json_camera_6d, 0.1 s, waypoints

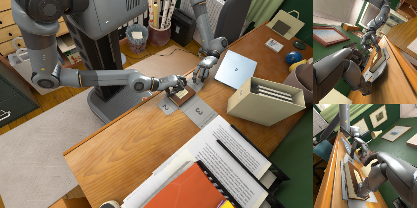R 111 -68 801, 58 46 67, 78 -54 -31, 37, tips 17 11 115, 27 86 118, 6 44 75, -13 41 66. L 221 -120 846, -20 93 32, 54 -17 82, 42, tips 13 -7 117, 27 -85 119, 6 -44 75, -13 -40 67. Base. Camera 1378, 8 -47 -88
{"right": {"position": [0.111, -0.068, 0.801], "rotation": [-0.213, -0.704, 0.678, 0.784, -0.537, -0.311], "gripper": 0.037, "thumb": [0.017, 0.011, 0.115], "index": [0.027, 0.086, 0.118], "middle": [0.006, 0.044, 0.075], "ring": [-0.013, 0.041, 0.066]}, "left": {"position": [0.221, -0.120, 0.846], "rotation": [-0.815, -0.337, 0.472, 0.545, -0.168, 0.821], "gripper": 0.042, "thumb": [0.013, -0.007, 0.117], "index": [0.027, -0.085, 0.119], "middle": [0.006, -0.044, 0.075], "ring": [-0.013, -0.040, 0.067]}, "base": [0.000, 0.000, 0.000]}

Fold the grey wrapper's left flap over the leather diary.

{"right": {"position": [0.109, -0.063, 0.812], "rotation": [-0.211, -0.716, 0.665, 0.786, -0.529, -0.321], "gripper": 0.054, "thumb": [0.025, -0.005, 0.115], "index": [0.027, 0.086, 0.119], "middle": [0.006, 0.044, 0.075], "ring": [-0.013, 0.041, 0.066]}, "left": {"position": [0.222, -0.121, 0.836], "rotation": [-0.869, -0.323, 0.375, 0.430, -0.116, 0.895], "gripper": 0.038, "thumb": [0.019, -0.010, 0.116], "index": [0.027, -0.085, 0.118], "middle": [0.006, -0.044, 0.076], "ring": [-0.013, -0.041, 0.066]}, "base": [0.000, 0.000, 0.001]}
